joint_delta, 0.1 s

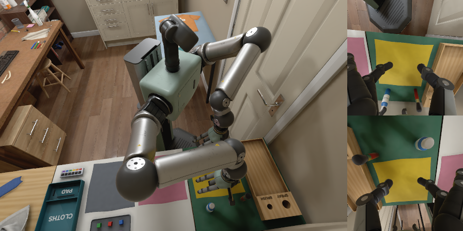R joints 139 48 -133 121 -71 24 -61, 456 -280 143, 1 0 -100, -81 -59 -1, 55, tips 0 -37 145, 23 103 129, 0 35 147, -23 103 129. L joints 128 -7 -103 107 -62 32 66, 354 -112 146, -1 2 -100, 78 62 1, 54, tips 0 37 145, 23 -103 129, 0 -35 147, -23 -103 129. Torso joints 627. Base. Camera 401 -512 917, -34 47 -81, 85 52 -6

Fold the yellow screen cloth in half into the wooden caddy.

R500500500500500500500501t500500500i500500500m500500500r500500500 L492499496496506491495501t500501500i500500500m500500500r500500500 B500500500
